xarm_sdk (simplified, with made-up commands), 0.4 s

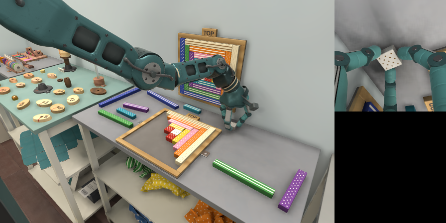R 673 91 19, 8 -1 -100, -90 43 -7, 30, tips 0 -24 152, 18 11 151, -21 12 152. Base. Camera 216 -421 472, 31 80 -52, 93 -38 -3
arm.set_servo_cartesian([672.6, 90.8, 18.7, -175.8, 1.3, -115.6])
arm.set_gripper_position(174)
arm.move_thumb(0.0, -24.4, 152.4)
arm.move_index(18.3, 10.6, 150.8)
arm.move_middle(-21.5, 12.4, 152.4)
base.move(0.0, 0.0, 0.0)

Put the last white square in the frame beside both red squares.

arm.set_servo_cartesian([672.6, 90.7, 21.0, -175.8, 1.3, -115.6])
arm.set_gripper_position(77)
arm.move_thumb(0.0, -16.9, 149.1)
arm.move_index(14.2, 8.3, 148.8)
arm.move_middle(-11.6, 6.2, 148.1)
base.move(0.1, 0.0, 0.0)
